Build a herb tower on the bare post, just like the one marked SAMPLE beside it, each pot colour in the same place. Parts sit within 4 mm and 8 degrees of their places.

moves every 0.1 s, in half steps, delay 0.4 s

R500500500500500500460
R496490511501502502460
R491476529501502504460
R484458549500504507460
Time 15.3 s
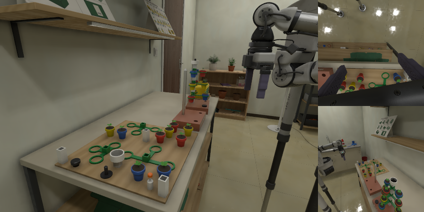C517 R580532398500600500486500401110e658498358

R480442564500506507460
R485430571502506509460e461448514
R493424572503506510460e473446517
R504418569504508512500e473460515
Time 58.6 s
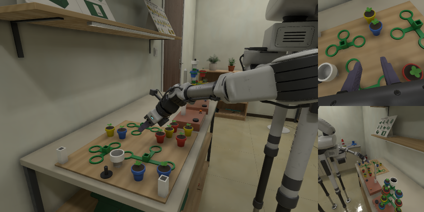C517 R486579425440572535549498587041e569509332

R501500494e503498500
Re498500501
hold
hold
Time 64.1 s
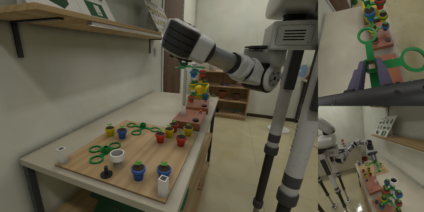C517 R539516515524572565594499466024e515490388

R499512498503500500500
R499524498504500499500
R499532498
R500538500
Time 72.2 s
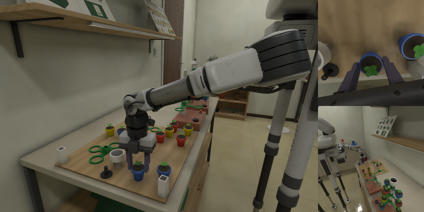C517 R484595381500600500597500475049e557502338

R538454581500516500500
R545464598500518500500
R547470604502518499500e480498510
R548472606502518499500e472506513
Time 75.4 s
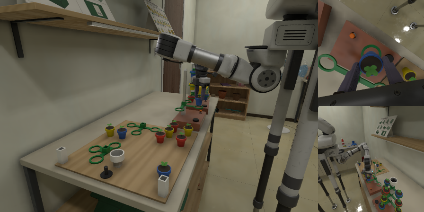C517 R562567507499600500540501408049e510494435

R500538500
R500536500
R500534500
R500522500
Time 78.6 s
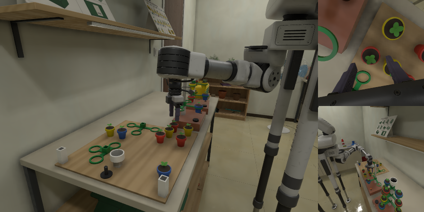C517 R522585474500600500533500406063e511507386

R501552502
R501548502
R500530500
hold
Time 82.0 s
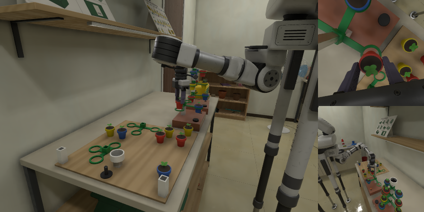C517 R531570495500600500540500408049e507500409

hold
hold
hold
R500500500500500500513
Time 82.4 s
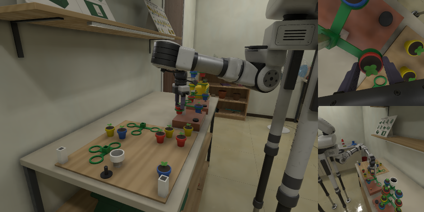C517 R531577495500600500540500408049e507502409

hold
hold
hold
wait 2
R500488500
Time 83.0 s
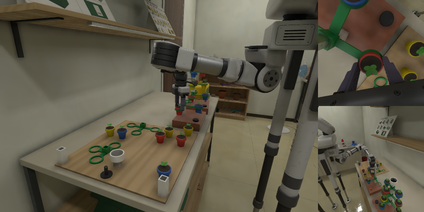C517 R531578495500600500540500408049e507503409

R500464500500498500500
R502446493500498497500
R507440480504500492500
R514454455507504482500
R521478427509506476500
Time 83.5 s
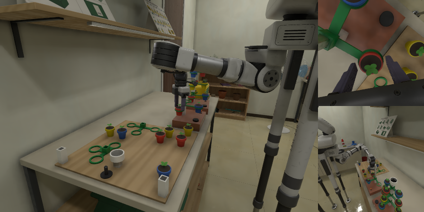C517 R531576495500600500540500408062e507501409

R525512412511508472500
R527538413512508469500
R525558419511508467500
R523566426510508470500
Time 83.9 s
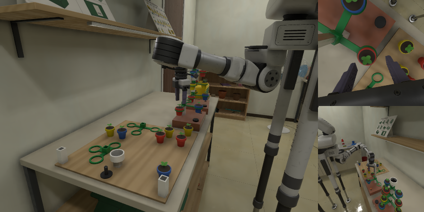C517 R533566491505600503540500408062e509499401

R518564440508508474500
R514554455506506481500
R508536474502502489500
R503518488
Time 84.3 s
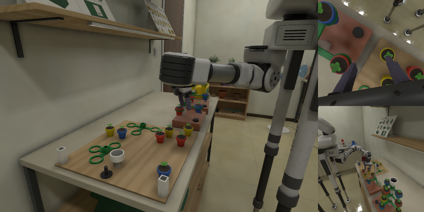C517 R538574471529595510534500406062e517517373

R500504497500500500500
R500500500
hold
R500512500
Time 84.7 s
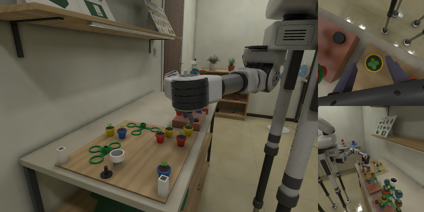C517 R541583464540591513531500405062e521525366

R500530500
R500546500
R498550501
R498540501
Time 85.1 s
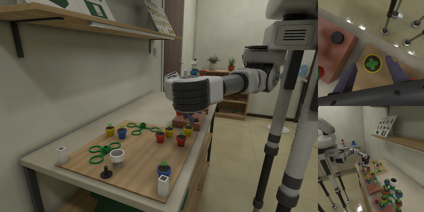C517 R541583463540591513531500405062e522525365

R500520500
hold
hold
hold
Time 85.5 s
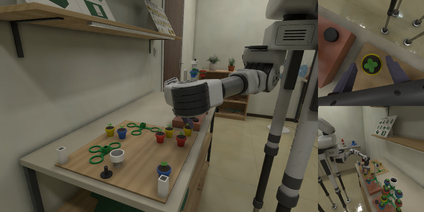C517 R541591463540591513531500405062e522529366

R500500500500502500485
hold
R500500500500500500500
hold
hold
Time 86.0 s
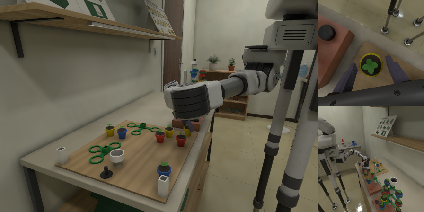C517 R541594463540591513531500405062e522530366

hold
R498486501
R498460501500498500500
R487436512498502501500
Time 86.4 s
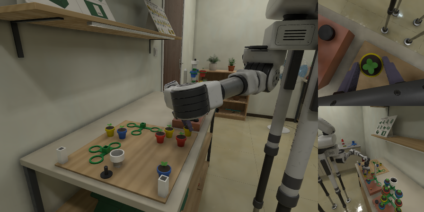C517 R541594463540591513531500405049e522530366

R468426531498510501500
R448432554500516500500
R436442568502516499500
R430452577500516500500
R431458581500518500500
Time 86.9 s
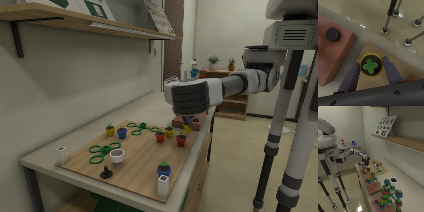C517 R539585465540591512530500405049e519524369

R434464586500518500500
R438468591500518500500
R449470595500520500500
R463470602500522500500
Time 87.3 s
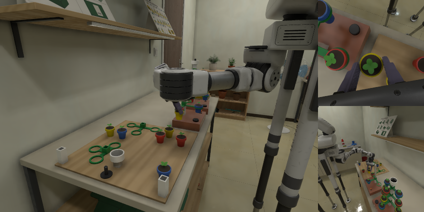C517 R526573479541591507518500402049e510520387

R484474606501524502500
R510478607501524502500
R536482600501524502500
R561486589501524502500
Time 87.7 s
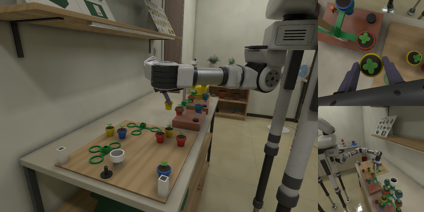C517 R515567495542591502507499400049e506517404

R580490578500524503500
R592494567500522500500
R597500558500522500500
R601510550500520500500
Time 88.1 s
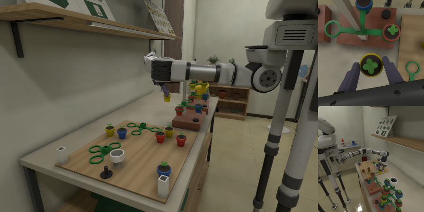C517 R516562516542591496490500401049e505515430

R593518541500518500500
R574522530500512500500
R546518518500508500500
R522510509
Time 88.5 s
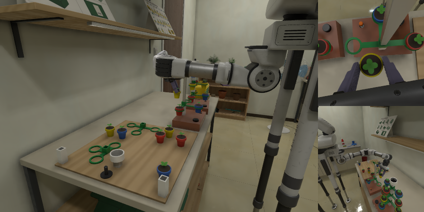C517 R534561530541591488473500404049e509514447

hold
R500500500502500499500
hold
R499508498
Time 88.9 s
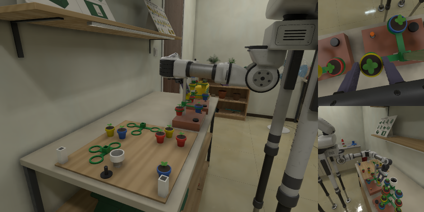C517 R549565537539591484464499407049e513516457

R499524498501500502500
R499538498
R500540500
R500538500
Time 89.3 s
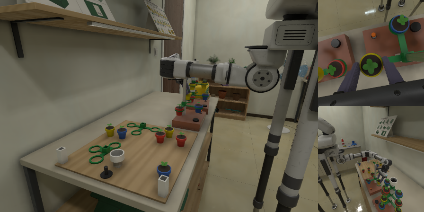C517 R550565537539591484463500407049e513517457

R500534500
R500526500
R500512500501500502500
R500502500
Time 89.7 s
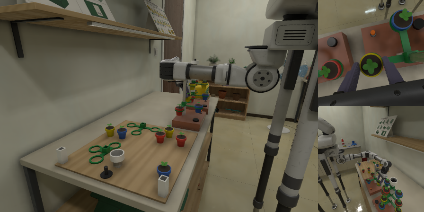C517 R550571537539591485463500407049e513520456

hold
hold
R500500500500500500511
hold
